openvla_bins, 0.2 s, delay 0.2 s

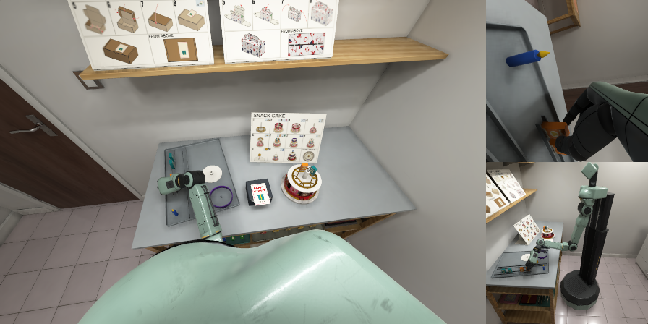R -377 123 860, -29 1 96, -93 24 -28, 12, tips 19 34 148, 21 78 150, 8 53 90, -13 49 79. Base. Head -43 52. Camera 1611, 0 -62 -79

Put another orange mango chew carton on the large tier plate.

128 128 128 128 128 128 0 128 130 128 129 125 128 128 128 128 128 128 128 128 128 128 128 128
